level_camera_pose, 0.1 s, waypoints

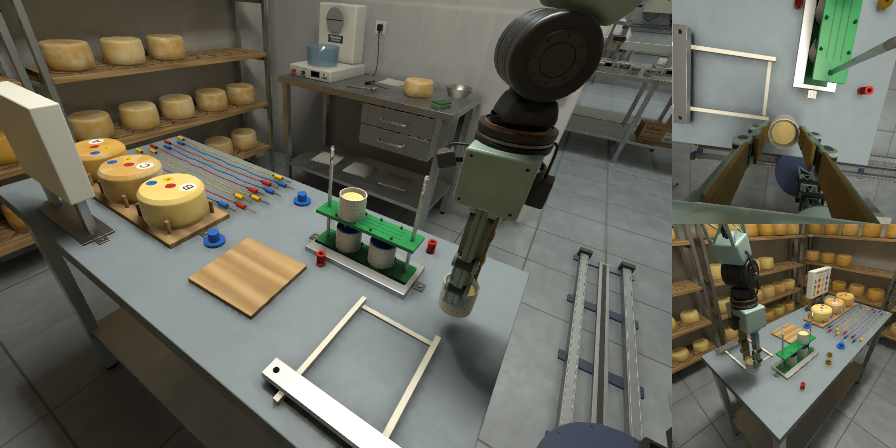R 231 380 407, 1 100 0, 57 -1 82, 56. Base. Camera 496, 3 56 83, 100 -6 0
R558595352501600500557499582056 B500500500

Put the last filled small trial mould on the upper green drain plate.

R535585359499600500557501582053
